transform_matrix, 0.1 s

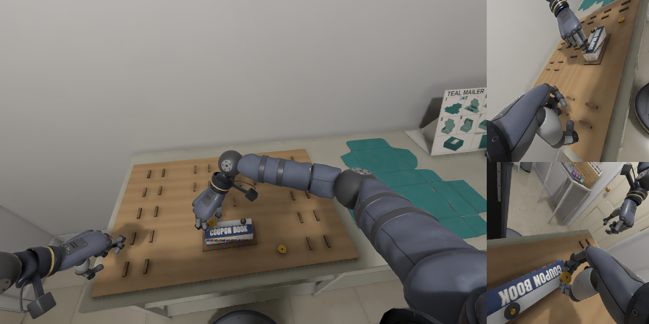R 425 49 952, 0 0 -100, -58 81 0, 18, tips 13 29 124, 23 61 125, 7 62 125, -10 40 64, -21 39 58. L 339 318 986, 0 0 -100, -77 64 0, 18, tips 17 -24 106, 17 -70 108, 6 -44 74, -10 -41 66, -21 -39 60. Base. Camera 128 -12 1550, 67 -9 -73, -13 -99 0
right matrix: -0.813 -0.582 0.000 0.425 -0.582 0.813 0.003 0.049 -0.002 0.002 -1.000 0.952; gripper: 0.018; thumb: 0.013 0.029 0.124; index: 0.023 0.061 0.125; middle: 0.007 0.062 0.125; ring: -0.010 0.040 0.064; little: -0.021 0.039 0.058
left matrix: -0.643 -0.766 0.000 0.339 -0.766 0.643 0.000 0.318 0.000 0.000 -1.000 0.986; gripper: 0.018; thumb: 0.017 -0.024 0.106; index: 0.017 -0.070 0.108; middle: 0.006 -0.044 0.074; ring: -0.010 -0.041 0.066; little: -0.021 -0.039 0.060
base: 0.000 0.000 0.000

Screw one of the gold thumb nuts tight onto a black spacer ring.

right matrix: -0.815 -0.579 0.000 0.425 -0.579 0.815 0.002 0.051 -0.001 0.002 -1.000 0.952; gripper: 0.002; thumb: 0.017 0.048 0.117; index: 0.022 0.053 0.122; middle: 0.005 0.051 0.120; ring: -0.010 0.040 0.061; little: -0.021 0.039 0.056
left matrix: -0.643 -0.766 0.000 0.339 -0.766 0.643 -0.001 0.319 0.000 0.000 -1.000 0.986; middle: 0.007 -0.044 0.074; ring: -0.010 -0.040 0.066
